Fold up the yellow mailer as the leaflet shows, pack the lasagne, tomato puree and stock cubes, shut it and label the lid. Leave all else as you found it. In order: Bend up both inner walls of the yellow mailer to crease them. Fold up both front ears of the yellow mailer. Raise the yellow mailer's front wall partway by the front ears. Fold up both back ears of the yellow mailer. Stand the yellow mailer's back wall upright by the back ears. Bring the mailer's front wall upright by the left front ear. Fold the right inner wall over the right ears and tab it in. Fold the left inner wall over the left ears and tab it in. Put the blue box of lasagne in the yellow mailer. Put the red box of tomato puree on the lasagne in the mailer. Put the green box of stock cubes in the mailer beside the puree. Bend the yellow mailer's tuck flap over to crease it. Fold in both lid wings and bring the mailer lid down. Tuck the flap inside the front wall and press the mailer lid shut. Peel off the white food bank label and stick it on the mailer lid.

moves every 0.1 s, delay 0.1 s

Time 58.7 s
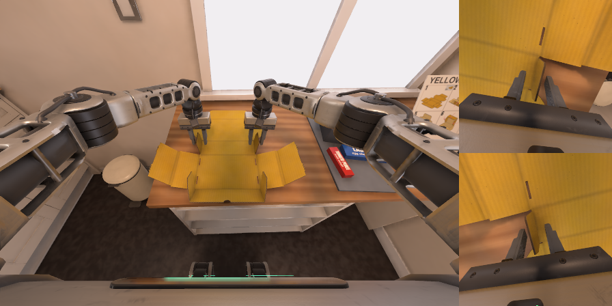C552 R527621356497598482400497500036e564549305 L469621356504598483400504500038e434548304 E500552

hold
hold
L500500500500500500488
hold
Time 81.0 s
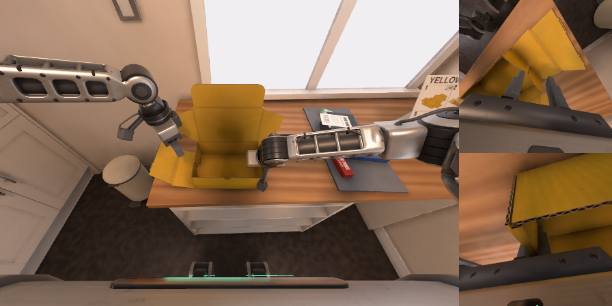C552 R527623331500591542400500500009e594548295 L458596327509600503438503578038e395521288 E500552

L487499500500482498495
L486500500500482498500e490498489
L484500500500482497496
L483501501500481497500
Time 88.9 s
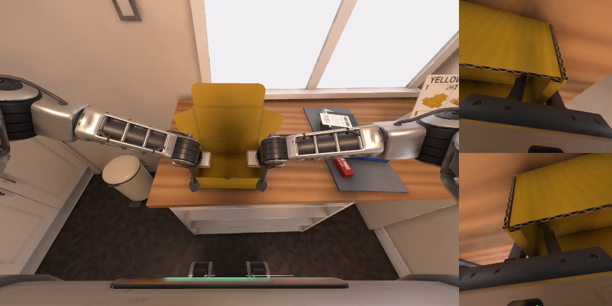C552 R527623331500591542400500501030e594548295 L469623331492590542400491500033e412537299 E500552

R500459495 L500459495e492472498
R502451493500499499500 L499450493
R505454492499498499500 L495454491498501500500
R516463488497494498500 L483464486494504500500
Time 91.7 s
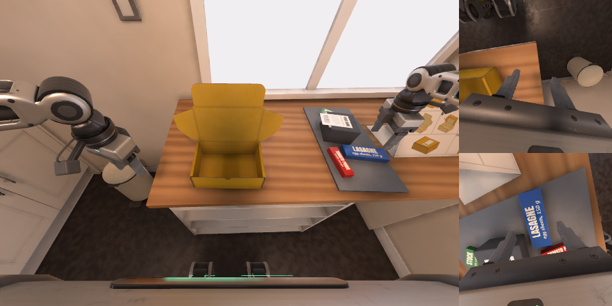C552 R635602345517598496485499401080e616532277 L432593305500600500406500534059e377520263 E500552

hold
hold
hold
R500517501e496503506
R501535502500499500500
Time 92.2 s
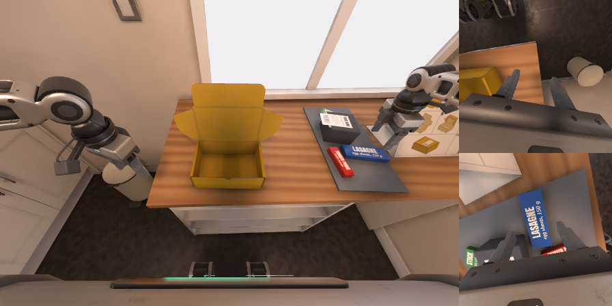C552 R635602345518598497485500401080e616532277 L432593305500600500406500534059e377520263 E500552

R501541501
R500538500
R499530500
R499521500
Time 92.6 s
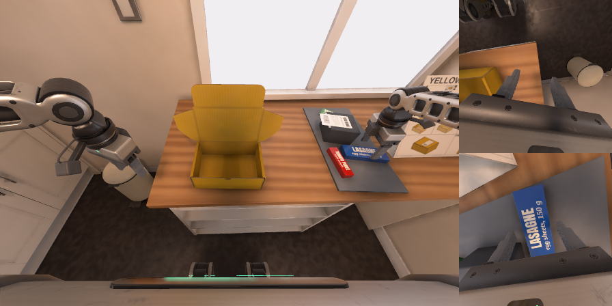C552 R636617345517598497486499401080e613539281 L432593305500600500406500534059e377520263 E500552

R500510500
hold
hold
R500499500500500500497
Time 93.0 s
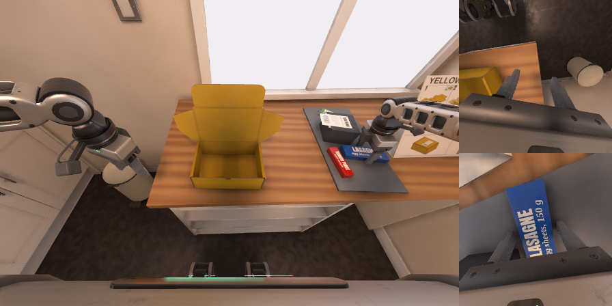C552 R635624345518598497486499401080e611542282 L432593305500600500406500534059e377520263 E500552

R500500500500500500496
R500500500500500500497
hold
R500500501500500500497
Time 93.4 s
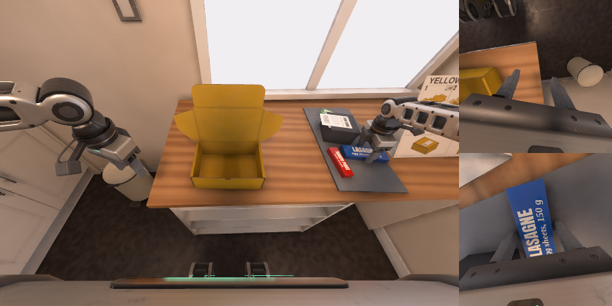C552 R635624345518598497486500401074e611542282 L432593305500600500406500534059e377520263 E500552

hold
R500500500500500500497
hold
R501500500500500500497
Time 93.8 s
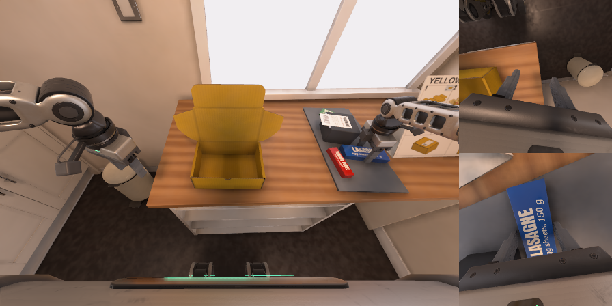C552 R635624345518598497486499401068e611542282 L432593305500600500406500534059e377520263 E500552

R500500500
R500500500500500500497
hold
R500500500500500500497
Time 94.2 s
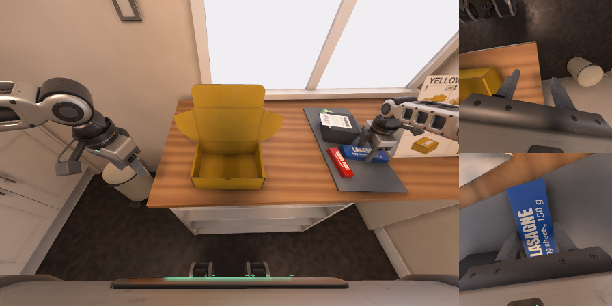C552 R635624345518598497486499401062e611542282 L432593305500600500406500534059e377520263 E500552

hold
R500500500500500500497
hold
hold
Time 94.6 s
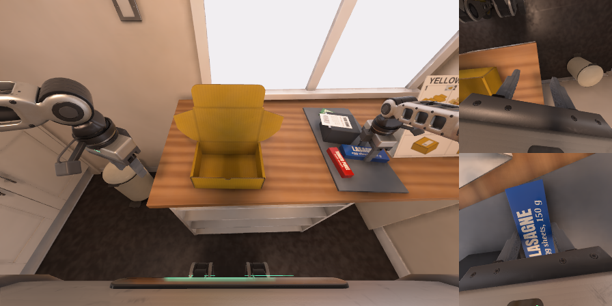C552 R636624345518598497486499401057e611542282 L432593305500600500406500534059e377520263 E500552

hold
R500479500
R499458500
R493449498e514471487
R485453496500499500500
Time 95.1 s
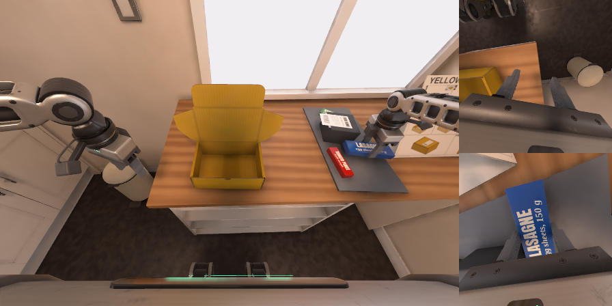C552 R635615345518598497486500401057e614538279 L432593305500600500406500534059e377520263 E500552

R472462492
R460472488500499500500
R453483485500498500500
R450491484
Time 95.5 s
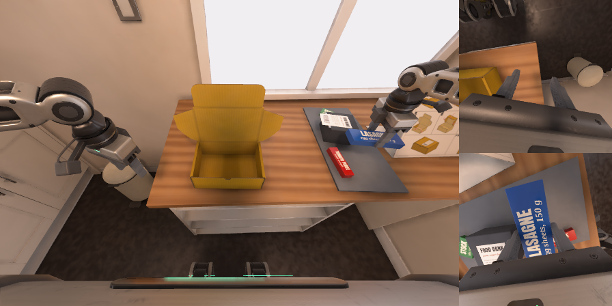C552 R624599342518598498487500401057e619529273 L432593305500600500406500534059e377520263 E500552

R449497484499498501500
R448500484e499498501
R447501484500498501500e496495506
R448500484500498500500
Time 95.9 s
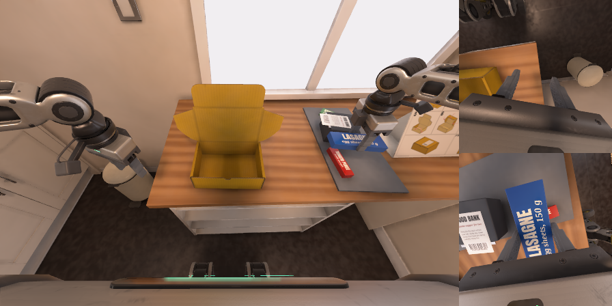C552 R602596335518598498490500401057e620527271 L432593305500600500406500534059e377520263 E500552

R448500484
R448500485499499500500
R449500485499498501500
R449500484500498501500
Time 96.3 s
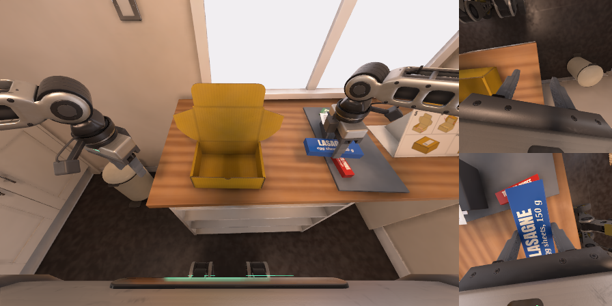C552 R579596328518598498492500400057e617526276 L432593305500600500406500534059e377520263 E500552

R448500484500498500500e480498524
R448500485500498500500e476497526
R448500488e472498527
R448500490500498501500
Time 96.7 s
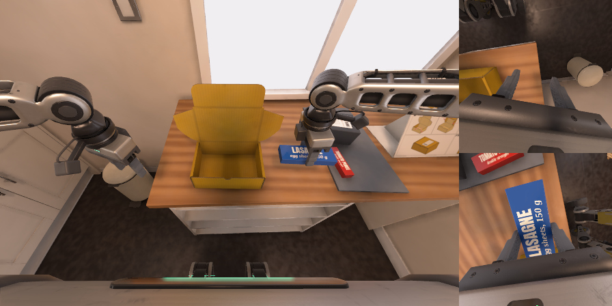C552 R557596321518598499495500400057e608526287 L432593305500600500406500534059e377520263 E500552

R446499494
R446500497499498500500
R447500500
R448501503500498501500
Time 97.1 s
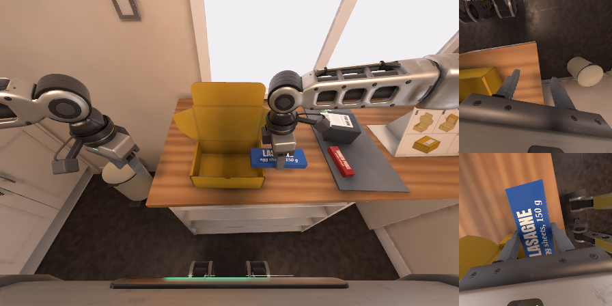C552 R533595318518598499498500400057e591526299 L432592305500600500406500534059e377520263 E500552

R450503507e453504517
R454505512e454503513
R458508516e456505510
R463509518
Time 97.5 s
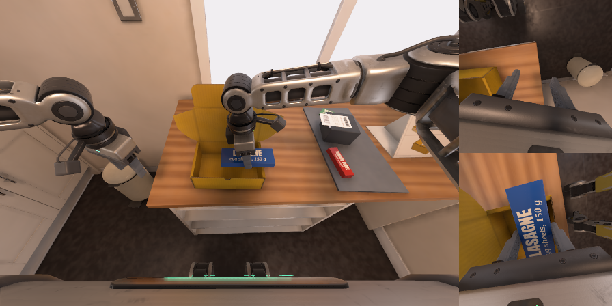C552 R512598320518598499499499400057e571529306 L432593305500600500406500534059e377520263 E500552

R478505512
R493501504
hold
hold
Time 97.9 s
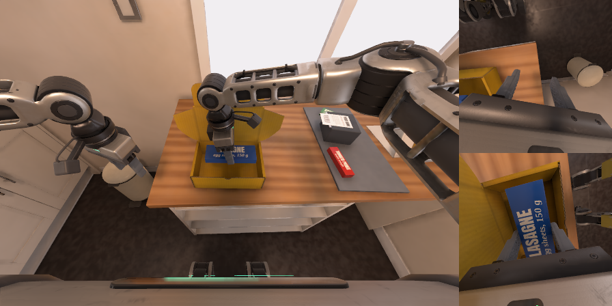C552 R501600325518598499499499400057e560531308 L432593305500600500406500534059e377520263 E500552

hold
hold
hold
R501499500
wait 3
R500514503
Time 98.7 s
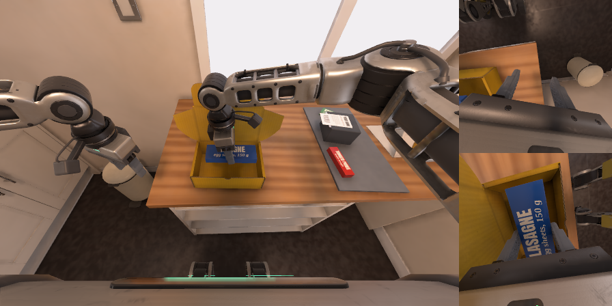C552 R502600325517599500499500400057e560531308 L432593305500600500406500534059e377520263 E500552

R500529505
R499535503
R499534502
R500533501
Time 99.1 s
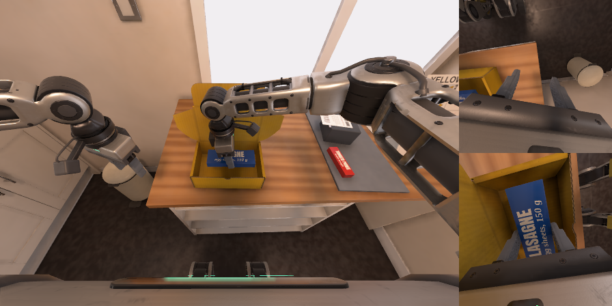C552 R501610327517598499499499400057e559536307 L432593305500600500406500534059e377520263 E500552

R501531500
R500524500
R500516500e495506499
R500507500
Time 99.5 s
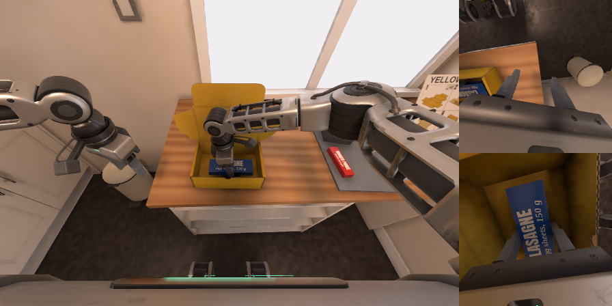C552 R501623327517598499500499400057e556544306 L432593305500600500406500534059e377520263 E500552

R500502500500500500515
hold
hold
hold
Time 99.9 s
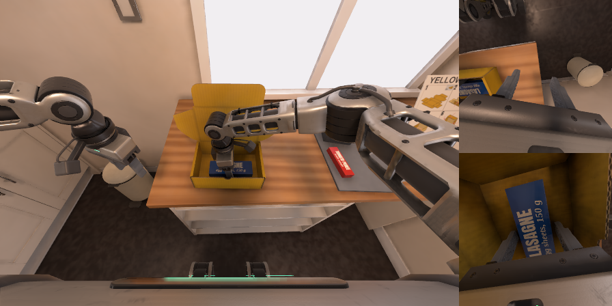C552 R502625327517598499500499400072e556545306 L432593305500600500406500534059e377520263 E500552

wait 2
R500479500
R500458500
R500449500
R502451498e510473502
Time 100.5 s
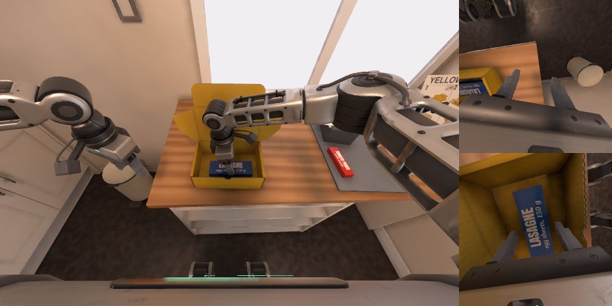C552 R502614327517598500499500400072e558540307 L432593305500600500406500534059e377520263 E500552

R513459490e518473500 Le500500500
R525469482500501500500
R538482479500506500500
R545491482500511500500
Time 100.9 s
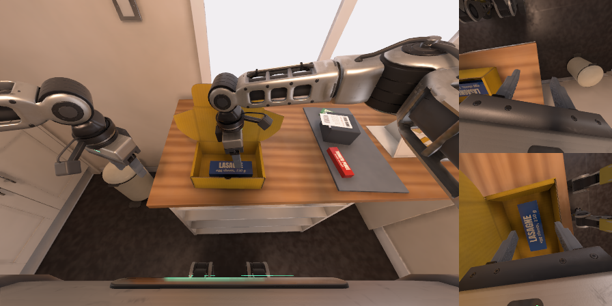C552 R509597322517599500498500400072e566529307 L432593305500600500406500534059e377520263 E500552

R545498489501515501500
R543500495501517502497
R542501498501518501500
R542501500501519501500e536497480
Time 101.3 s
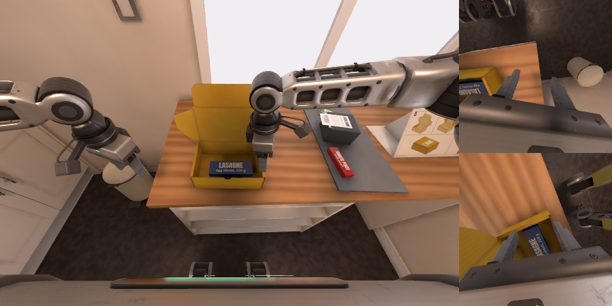C552 R528596318515599498475502403069e586528301 L432593305500600500406500534059e377520263 E500552

R541501501502519501500
R541500502502518502497
R541500504501518502496
R541500506501518501500
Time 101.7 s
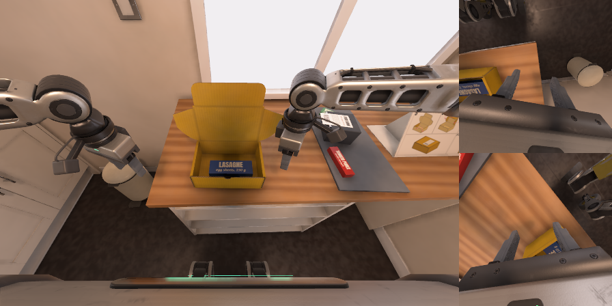C552 R547596318511599497449503414065e603527291 L432592305500600500406500534059e377520263 E500552

R540500509502518501500
R539500510502519501500
R539500511501519501500e517498479
R539500512501518501497e516497479
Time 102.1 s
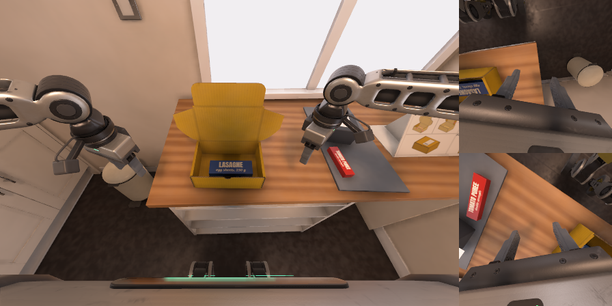C552 R564596322508600496427503432065e614528280 L432592305500600500406500534059e377520263 E500552

R539501512502518501496e514500480
R539502511502518501500e512502482
R539503512502518502500e509502485
R539506512502518502500
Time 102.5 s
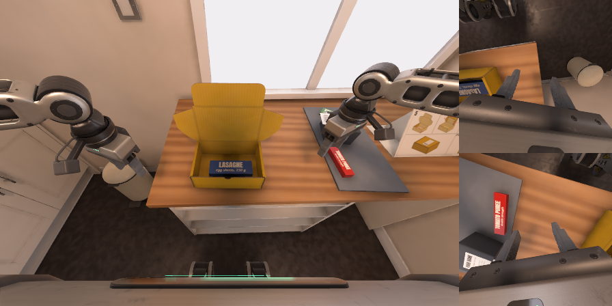C552 R581596327505600497411503455061e619528272 L432593305500600500406500534059e377520263 E500552

R539509511502518501500
R538509511502518501497
R538510511502519501496
R535511511501517501500
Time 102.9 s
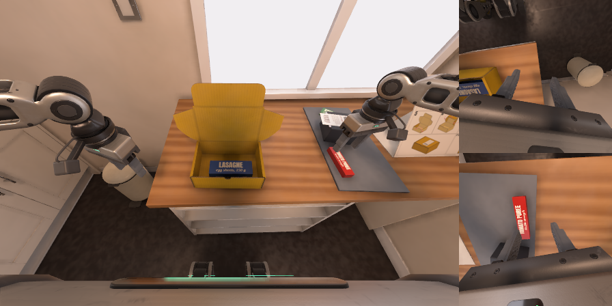C552 R598600332501600499402501481057e622529267 L432593305500600500406500534059e377520263 E500552

R522507507501510501500
hold
hold
hold
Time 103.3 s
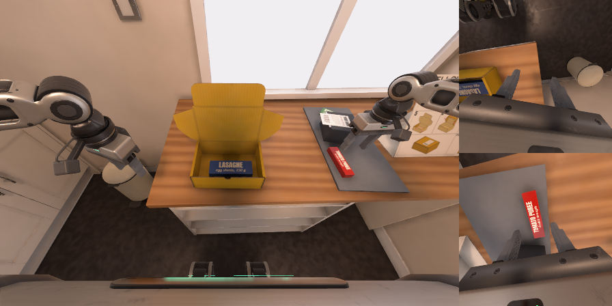C552 R606603335500600500400500494057e622531267 L432593305500600500406500534059e377520263 E500552

hold
R500500500500501500500
hold
hold
R501518500500499500500
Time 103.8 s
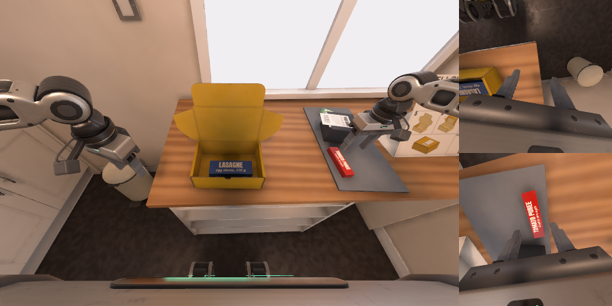C552 R606602335500600500400500495057e622531267 L432593305500600500406500534059e377520263 E500552

R502535500
R502541500e495509508
R501537500
R500529500
